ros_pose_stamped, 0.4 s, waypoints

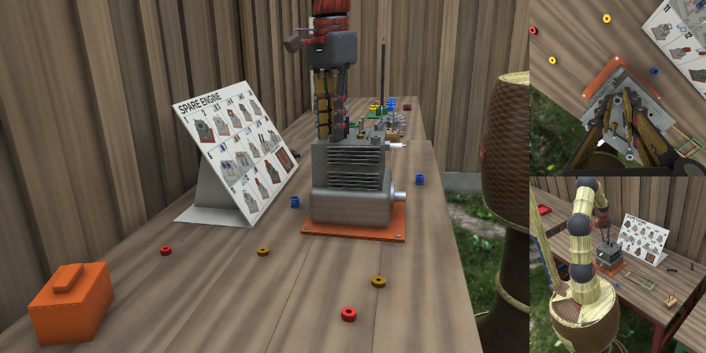R 526 325 203, -1 0 -100, 71 -70 0, 19. Base. Camera 405 1088 381, 31 -89 -33, -95 -31 -7
pose: {position: {x: 0.5260, y: 0.3255, z: 0.2028}, orientation: {x: -0.923, y: -0.384, z: 0.003, w: 0.001}}
gripper: {position: 0.0191}
base: {forward: 0.0000, left: 0.0000, turn_left: 0.000}

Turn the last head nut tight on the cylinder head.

pose: {position: {x: 0.5258, y: 0.3262, z: 0.2029}, orientation: {x: -0.898, y: -0.441, z: 0.004, w: 0.000}}
gripper: {position: 0.0302}
